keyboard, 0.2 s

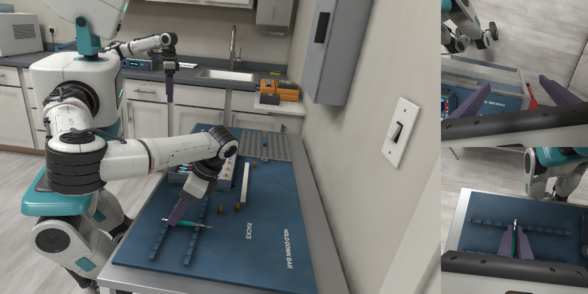R -87 494 604, -42 91 6, 14 0 99, 11. L -222 373 1357, 0 100 0, -22 0 98, 128. Base. Camera 533, 3 42 91, 100 -7 0

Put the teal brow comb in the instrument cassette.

R> r15 x11
